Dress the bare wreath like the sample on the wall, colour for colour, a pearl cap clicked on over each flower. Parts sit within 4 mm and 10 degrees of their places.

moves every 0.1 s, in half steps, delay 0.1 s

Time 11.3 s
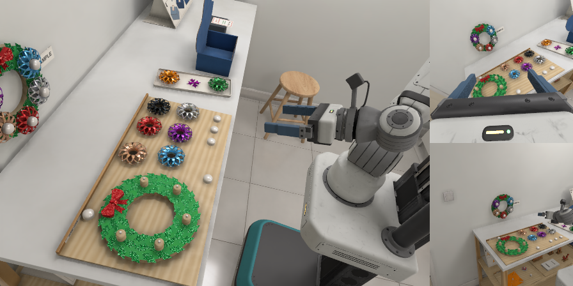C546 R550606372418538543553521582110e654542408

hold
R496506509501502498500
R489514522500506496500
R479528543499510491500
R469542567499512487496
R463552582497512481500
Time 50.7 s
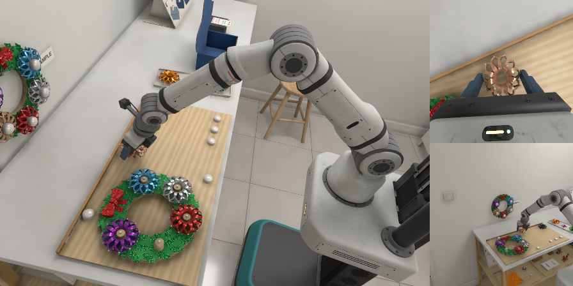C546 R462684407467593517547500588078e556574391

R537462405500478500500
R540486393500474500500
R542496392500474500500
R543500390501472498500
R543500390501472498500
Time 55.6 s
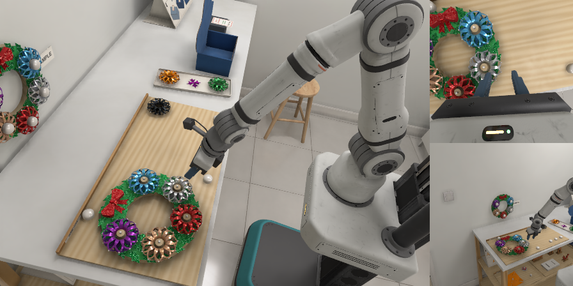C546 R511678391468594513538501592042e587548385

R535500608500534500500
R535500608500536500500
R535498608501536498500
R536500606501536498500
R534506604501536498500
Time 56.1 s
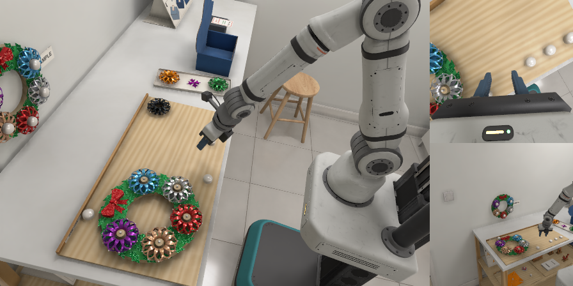C546 R521677420474594521566501575042e590547396

R529532584501530498500
R521556562503522499500
R509558532503512499500
R503542510
R500520500
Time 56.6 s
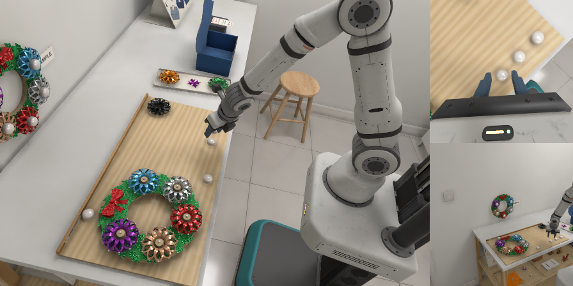C546 R526688436480594527580500560042e582553404

R498506499500500500500
hold
R500500500
R500502500
R501514498
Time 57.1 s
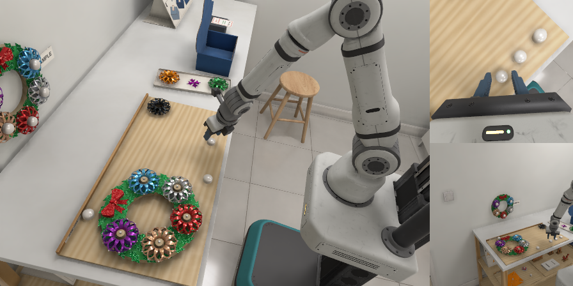C546 R526690436480594527580500560042e581554404

R501524496
R501528498
R501524498
R500514500
R500504500
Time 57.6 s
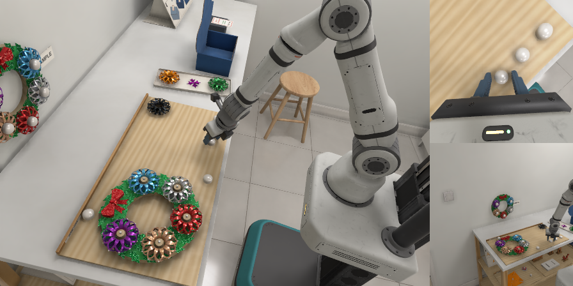C546 R526696435480594527580500560042e577557406

hold
R501500498500500500478
hold
R500500500
hold
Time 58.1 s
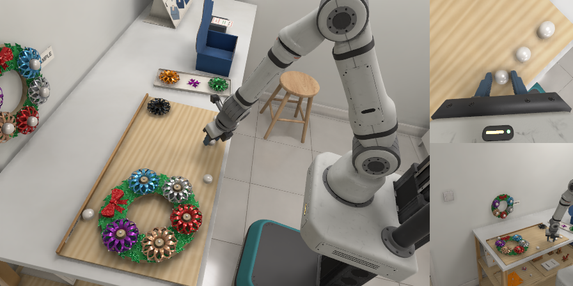C546 R526696435480594527580500560031e577557406

hold
hold
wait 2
R500486500
R501468498
R496444488500496500500
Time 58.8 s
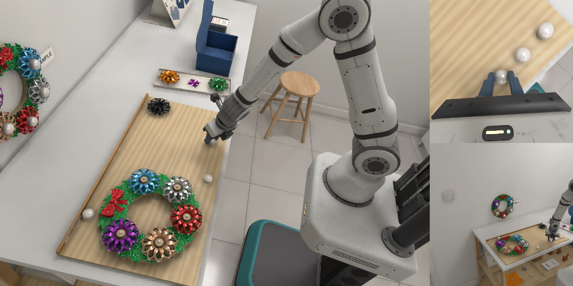C546 R526693435480594527580500560029e579555405

R489428472500488500500
R480436447500478500500
R472456423500470500500
R465478409500466500500
R464490406500464500500
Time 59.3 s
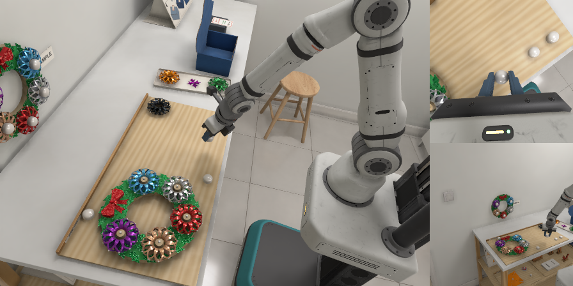C546 R520679420475594522565499576029e588548395

R464498406498464499500
R464500404497464501500
R463500402499466502500
R465502403500466500500
R466504405500466500500
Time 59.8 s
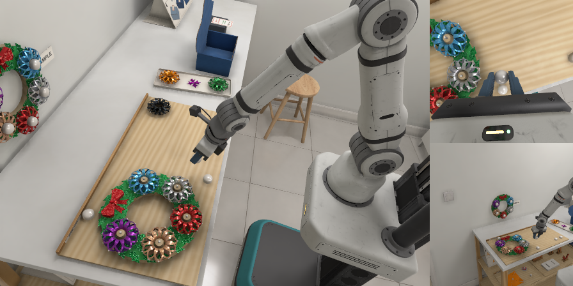C546 R511679394469594513537499593029e585549386

R468506412497470501500
R478508436497480501500
R487510463500488500500
R493508484
hold
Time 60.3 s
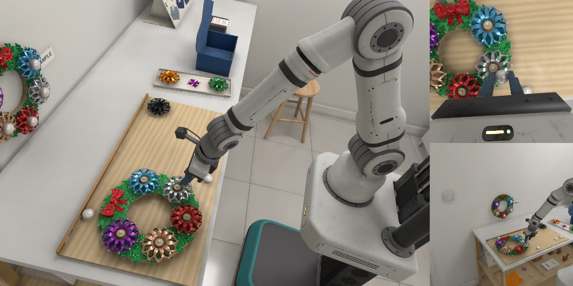C546 R505681379467594508521500598029e581552380

R500500500
hold
R498500499
R488502493
R477504487
R475506486
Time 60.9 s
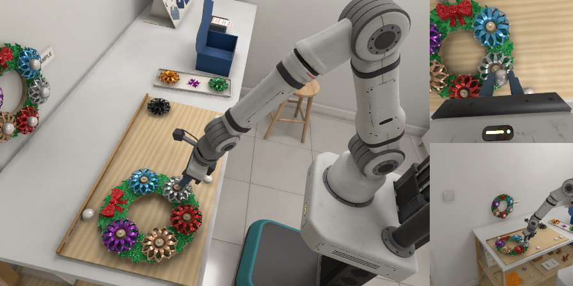C546 R503682378467594508521500598029e579553379

R480504490
R490504494
R494504498
R498506499
R500510500
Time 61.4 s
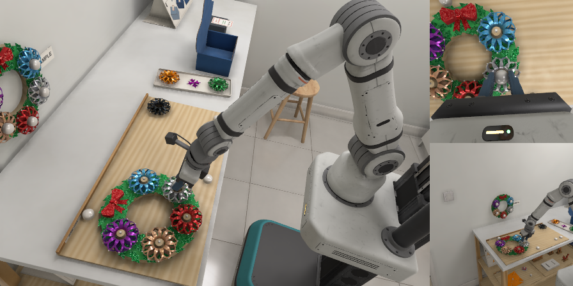C546 R500683376467594507521500598029e577555379

R500512500
R500514500
R500516500
R500516500
R500516500
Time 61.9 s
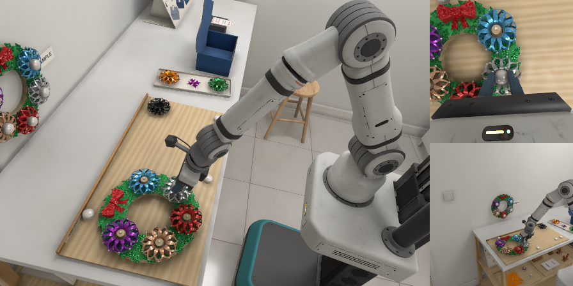C546 R500685376466594507521500598029e575556378

hold
R502506501
R502498501
R502496501
hold
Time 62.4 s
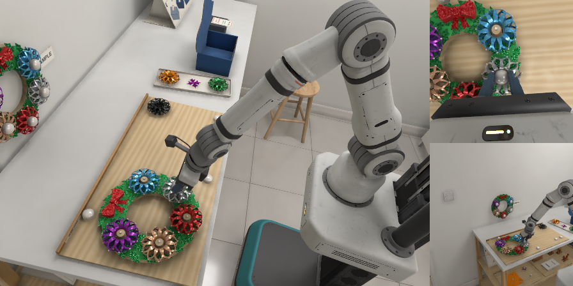C546 R500685376467594507521500598029e576556379

hold
hold
R500500500
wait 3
R500500500500500500510
hold
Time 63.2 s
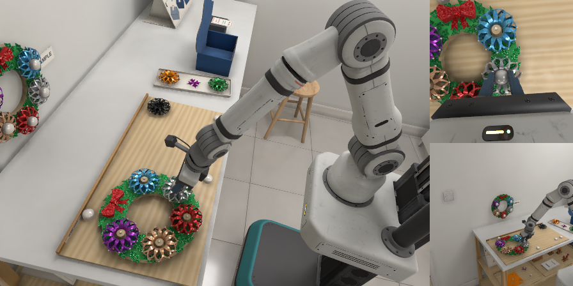C546 R500685376467594508521500598029e575556378

hold
hold
R502492501
R503476499
R505458510500502500500
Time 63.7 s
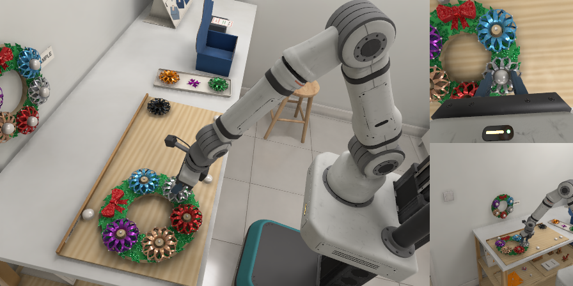C546 R500684376467594508521500598039e577555379

R512446535500508500500
R522450564500514500503
R530470587500518500500
R533490601500522500500
R536498606500524500500
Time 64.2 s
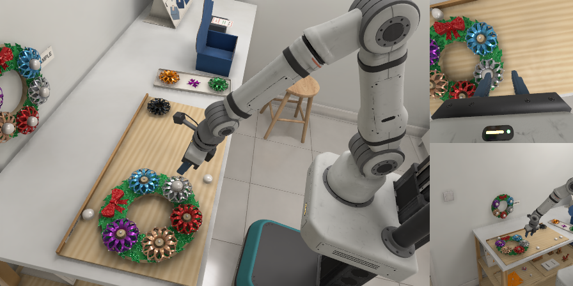C546 R505674391468594511532500595042e587548386

R537500607500524500500
R537498607500526500500
R537500607502526501500
R536500606502526501500
R538500605502526501500
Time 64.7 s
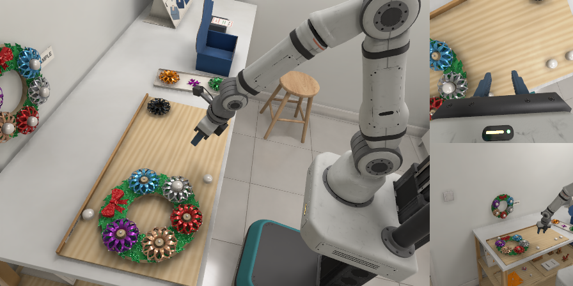C546 R515674420471594518553501585042e591547396

R537500607501526498500
R537500607501526498500
R537500607502526501500
R538504605502526501500
R537514603502524501500
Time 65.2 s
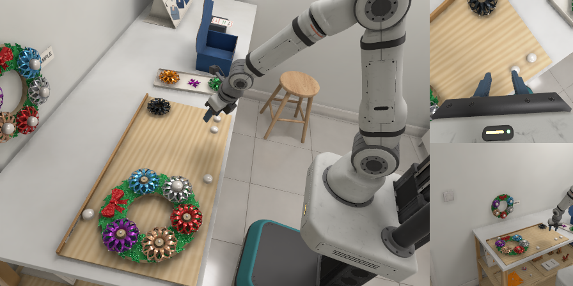C546 R525674448476594524572501570042e593548407

R532532594503522499500
R525560574503516499500
R514570551502512501500
R508560524500506500500
R503538508
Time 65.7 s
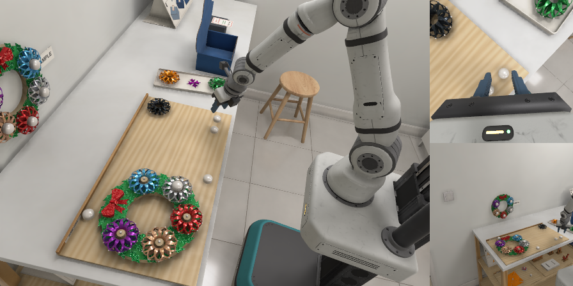C546 R532687468480594528582500557042e586556420

R500516500
hold
hold
R499514497
R500528496
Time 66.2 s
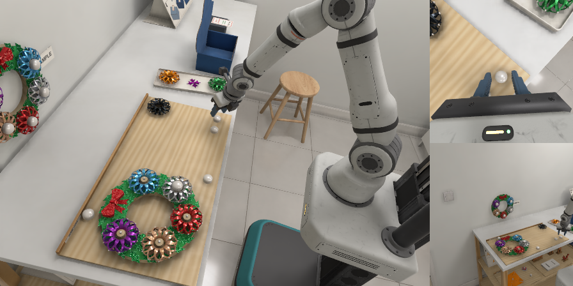C546 R532690468480594528582500557042e584557421

R500530496
R501524498
R501514498
R500504500
hold
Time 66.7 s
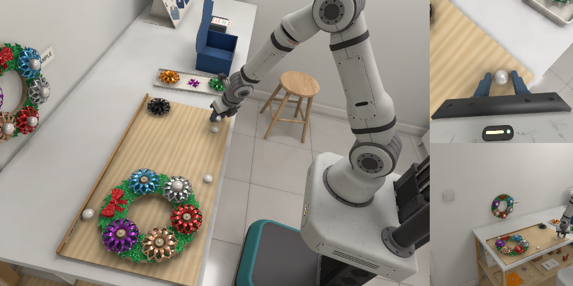C546 R532696467480594528582500557042e581560423

R500498500502500501478
hold
R500500500500500500500
hold
hold
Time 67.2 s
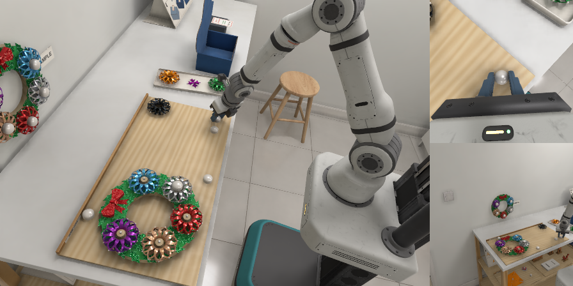C546 R532696467480594529582500557029e581560423

hold
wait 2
R500484500
R499466497
R492442486500496500500
R484428470500492500500
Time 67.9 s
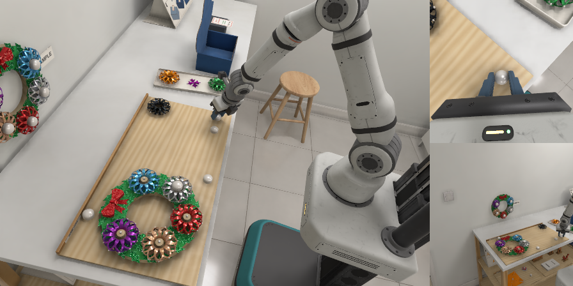C546 R532691467480594529582500558029e585556420

R468436444500486500500
R453458423500480500500
R444480413498476499500
R443492409498476499500
R444498407500476500500
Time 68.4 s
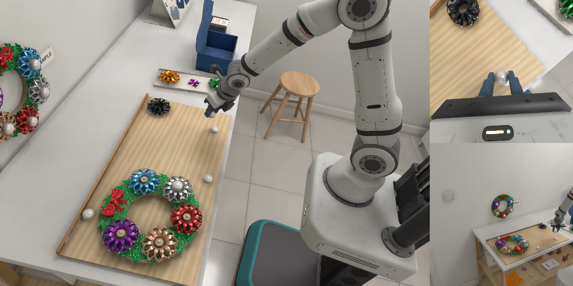C546 R521679449476594525571500570029e587551407

R442500406500476500500
R444502407499476502500
R444500407497476501500
R444500407498476499500
R444500407500478500500
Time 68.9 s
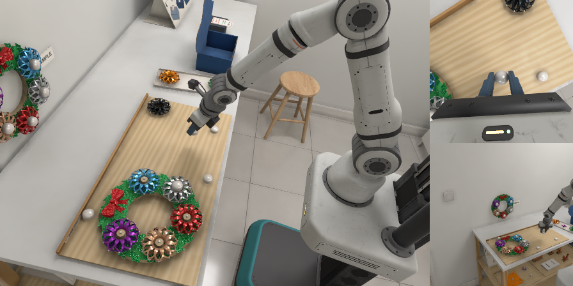C546 R505679424471594519554500584029e580553397

R444500407499478502500
R444500407499478502500
R445500410498478499500
R445500410498480499500
R447502410499482502500
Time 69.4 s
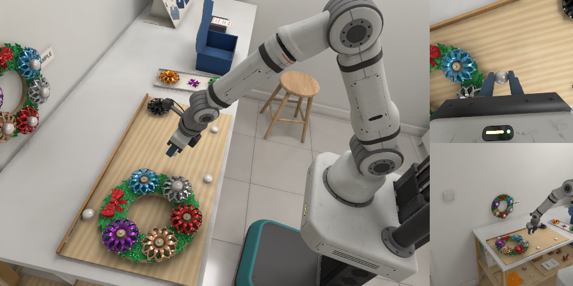C546 R490679400468594513536500593029e573557388

R451504416499484502500
R464508439500488500500
R480510464500492500500
R491506486
R498502495
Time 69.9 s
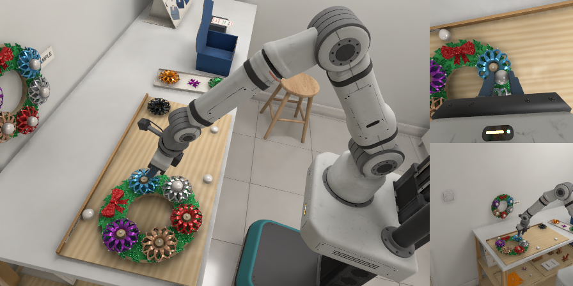C546 R481681383466594509525499597029e568561382

hold
R500500500
R497500501
R486502497
R476504491
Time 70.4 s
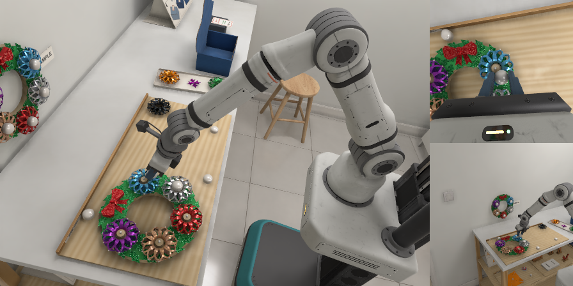C546 R480681383466594509525500597029e567562381

R474506490
R480506492
R488504497
R494504498
R498506499
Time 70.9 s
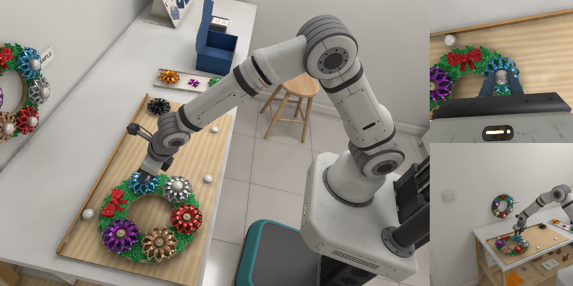C546 R474683381466594509525500597029e564565380

R500510500
R500512500
R500514500
R500514500
R502518501
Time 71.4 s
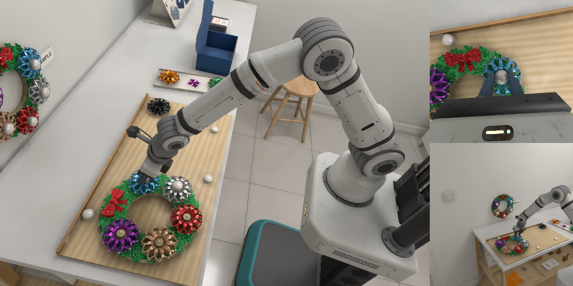C546 R474685381466593509525500597029e562567380

R502520501
R500516500
R500508500
R500498500
R500496500
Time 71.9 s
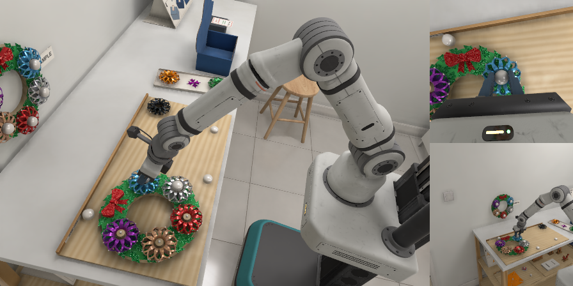C546 R474685381466594509525500597029e562567380

hold
hold
R500496500500500500510
hold
hold
hold
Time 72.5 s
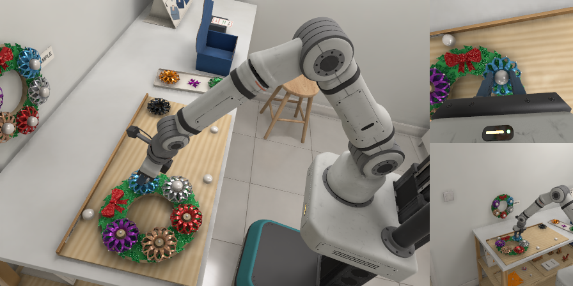C546 R474685381466594509525500597039e563566380

R502492501
R502474501
R512456513500502500500
R530448538498506499500
R548456564498512499503
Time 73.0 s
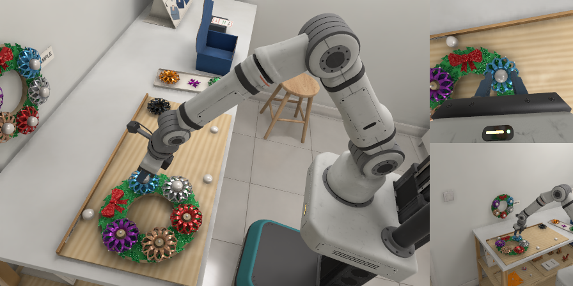C546 R476678383466594509526500597039e568561382

R561476580501516498500
R568492589501518498500
R569498592500518500500
R571500592500520500500
R569502592501522498500
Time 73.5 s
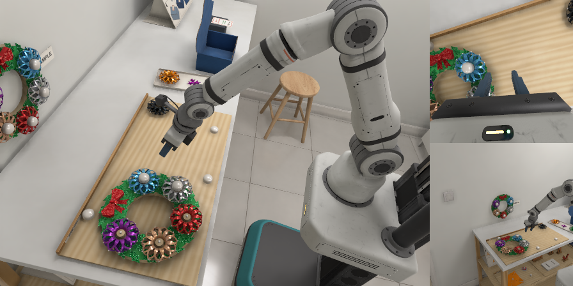C546 R493674405468594513540501592042e580553392

R569502592501522498500
R571500592501522498500
R571500592501524498500
R571500592501524498500
R569506592501526498500
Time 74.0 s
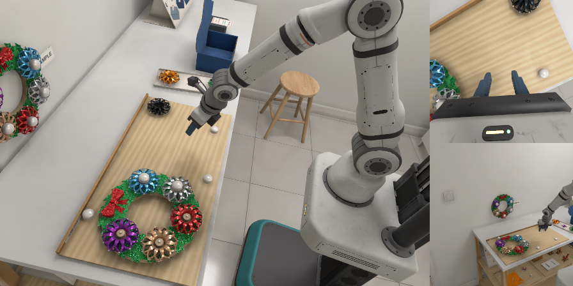C546 R512674430472594520559500581042e589549401

R570514590500526500500
R561534580500522500500
R548562564501518498500
R531572542501512498500
R514560520
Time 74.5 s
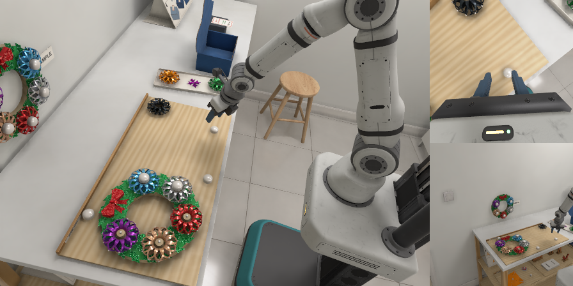C546 R528684450477594524574500568042e587552411

R504534506500502500500
R500514500
hold
hold
hold
